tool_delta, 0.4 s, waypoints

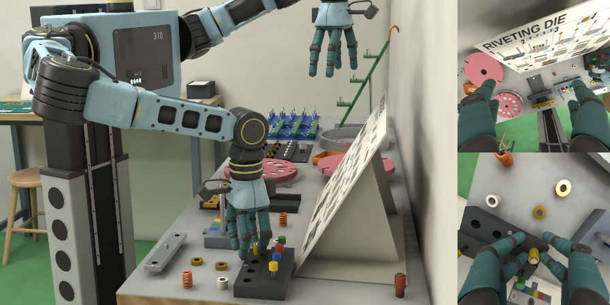R 21 442 1006, 0 100 0, -30 0 95, 25, tips 19 -20 131, 19 21 131, -19 16 131, -19 -16 131. L 218 153 1262, 0 100 0, -54 0 -84, 112, tips 19 66 131, 19 -66 131, -19 -66 131, -19 66 131. Base. Camera 1302, -1 25 97, 100 4 0

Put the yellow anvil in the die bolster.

R500500495i500500500m500491497r500509497 L500500500 B500500500
